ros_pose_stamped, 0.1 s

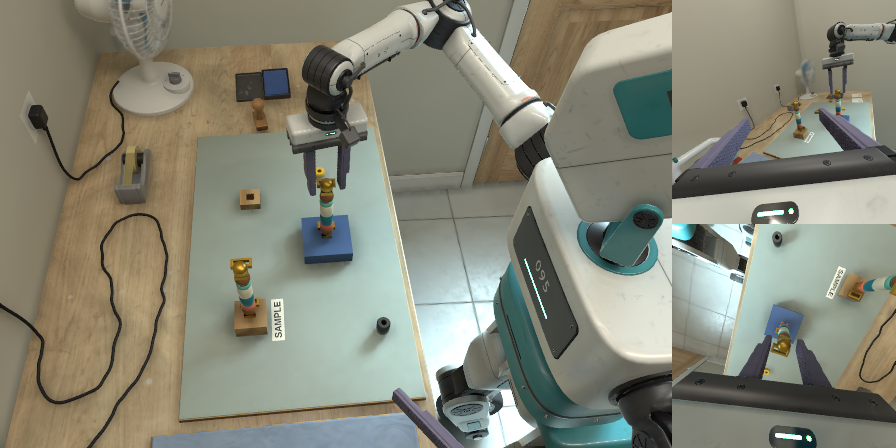R 421 -308 210, 1 0 -100, 98 18 1, 46. L 424 175 293, 56 -83 -7, -83 -55 -6, 128. Base. Camera 488 386 1015, -7 -60 -80, -99 11 1
right_pose: {position: {x: 0.4208, y: -0.3084, z: 0.2095}, orientation: {x: 0.641, y: 0.767, z: 0.002, w: 0.002}}
right_gripper: {position: 0.0458}
left_pose: {position: {x: 0.4240, y: 0.1747, z: 0.2925}, orientation: {x: 0.635, y: -0.363, z: 0.611, w: 0.303}}
left_gripper: {position: 0.1280}
base: {forward: 0.0000, left: 0.0000, turn_left: 0.000}

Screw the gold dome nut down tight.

right_pose: {position: {x: 0.4208, y: -0.3085, z: 0.2095}, orientation: {x: 0.456, y: 0.890, z: 0.002, w: 0.001}}
left_pose: {position: {x: 0.4241, y: 0.1743, z: 0.2926}, orientation: {x: 0.635, y: -0.362, z: 0.611, w: 0.302}}
base: {forward: -0.0001, left: 0.0000, turn_left: 0.000}
